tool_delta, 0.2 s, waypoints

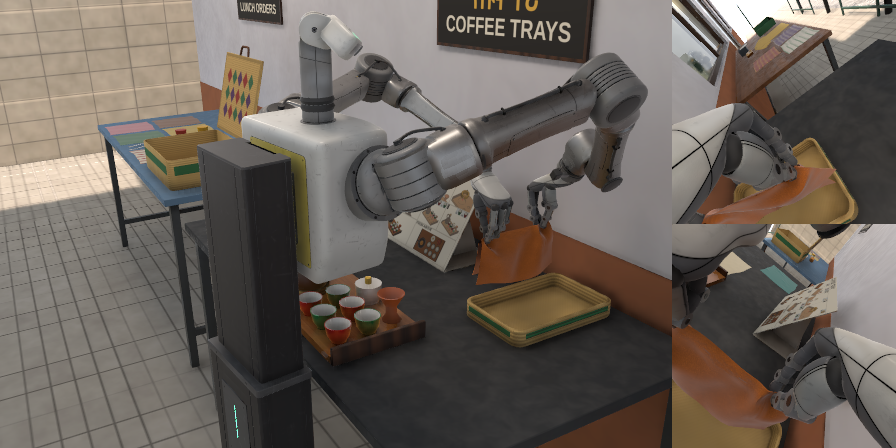R 485 604 1540, 1 100 0, -47 0 88, 0, tips 17 42 134, 26 56 136, 7 57 135, -11 46 61. L 339 605 1465, 0 100 0, -47 0 88, 0, tips 18 -46 135, 25 -58 135, 7 -50 134, -11 -47 60. Base. Camera 828, -1 36 93, 100 4 0

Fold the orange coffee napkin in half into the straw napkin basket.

R496500505t501516494i498492496m499494497r500500501 L497501505t502480492i498509497m499507496r500500500 B500500500
